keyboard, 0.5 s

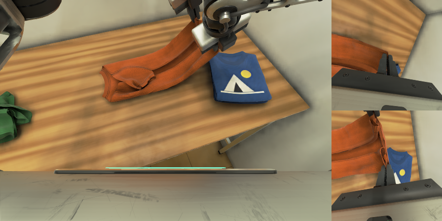R 144 299 359, 27 85 46, 85 -44 31, 3. L 94 299 492, 35 89 28, 85 -43 31, 4. Base. Head 0 63. Camera 1240, 0 89 45, 100 0 0

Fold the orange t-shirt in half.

R> d13 r4 w4 i1 l2 x2 L> d13 r4 w4 i1 l2 x4
